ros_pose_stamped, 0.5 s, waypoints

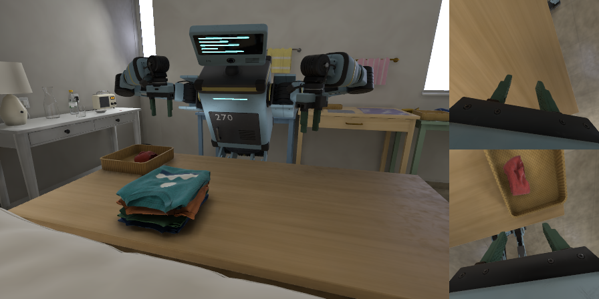R 387 -256 203, -1 0 -100, -8 -100 0, 74. L 461 369 184, 0 0 -100, -77 64 0, 50. Base. Camera 1383 343 354, -92 -28 -27, -29 96 0
right_pose: {position: {x: 0.3873, y: -0.2557, z: 0.2033}, orientation: {x: 0.999, y: -0.040, z: -0.004, w: 0.002}}
right_gripper: {position: 0.0740}
left_pose: {position: {x: 0.4613, y: 0.3689, z: 0.1843}, orientation: {x: -0.423, y: 0.906, z: 0.001, w: 0.000}}
left_gripper: {position: 0.0503}
base: {forward: 0.0000, left: 0.0000, turn_left: 0.000}

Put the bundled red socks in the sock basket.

finished: true
